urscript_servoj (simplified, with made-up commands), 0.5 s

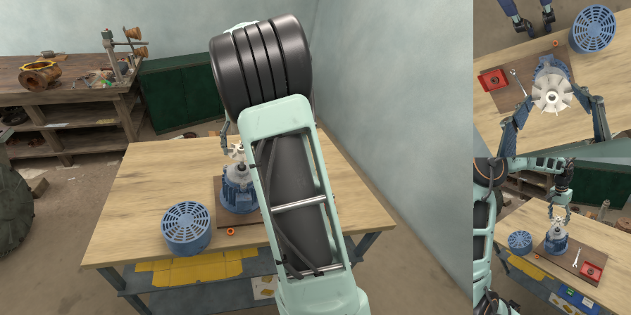R joints -25 32 -29 81 16 71 -6, 573 44 261, -1 -1 -100, 0 100 -1, 93. Torso joints 384. Base. Head -7 40. Camera 4 125 709, 76 -9 -65, -11 -99 0
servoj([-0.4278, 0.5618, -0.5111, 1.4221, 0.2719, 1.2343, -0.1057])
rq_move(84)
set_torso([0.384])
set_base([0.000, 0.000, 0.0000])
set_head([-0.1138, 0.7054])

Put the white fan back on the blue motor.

servoj([-0.4260, 0.5702, -0.5079, 1.4462, 0.2722, 1.2021, -0.1107])
rq_move(101)
set_base([0.000, 0.000, 0.0001])
set_head([-0.1131, 0.7036])
